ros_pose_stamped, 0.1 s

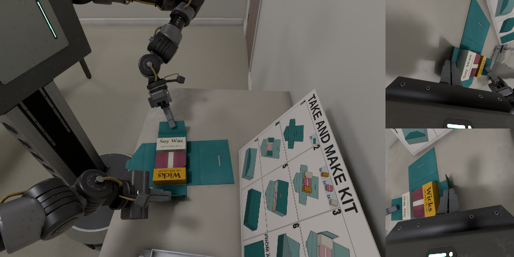R 552 -97 816, 46 54 -70, 43 -83 -36, 1. L 434 146 813, 55 -39 -74, 36 -69 63, 1. Camera 766 -302 1397, -33 58 -74, 90 44 -5
right_pose: {position: {x: 0.5523, y: -0.0972, z: 0.8155}, orientation: {x: -0.910, y: -0.156, z: -0.294, w: 0.247}}
right_gripper: {position: 0.0009}
left_pose: {position: {x: 0.4342, y: 0.1456, z: 0.8129}, orientation: {x: 0.893, y: 0.272, z: 0.221, w: 0.283}}
left_gripper: {position: 0.0007}

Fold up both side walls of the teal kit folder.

right_pose: {position: {x: 0.5513, y: -0.0951, z: 0.8208}, orientation: {x: -0.911, y: -0.162, z: -0.299, w: 0.232}}
right_gripper: {position: 0.0000}
left_pose: {position: {x: 0.4360, y: 0.1406, z: 0.8188}, orientation: {x: 0.906, y: 0.268, z: 0.212, w: 0.250}}
left_gripper: {position: 0.0000}
